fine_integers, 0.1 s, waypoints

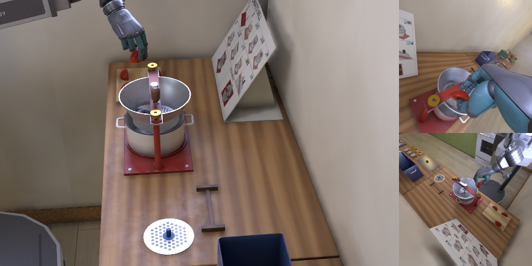R 635 -35 262, 16 -4 -99, 39 -91 10, 20, tips 14 28 122, 24 62 123, 6 63 124, -8 29 69, -17 31 61. Base. Camera 461 -1678 1142, 17 80 -58, 98 -21 0
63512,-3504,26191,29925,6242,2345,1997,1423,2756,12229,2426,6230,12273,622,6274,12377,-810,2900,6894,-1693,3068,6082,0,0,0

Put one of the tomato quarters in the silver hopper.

61555,-8511,25105,30052,2764,2441,511,1511,3655,11981,2343,5809,12170,602,5710,12179,-832,2879,6779,-1645,3063,6230,11,64,0
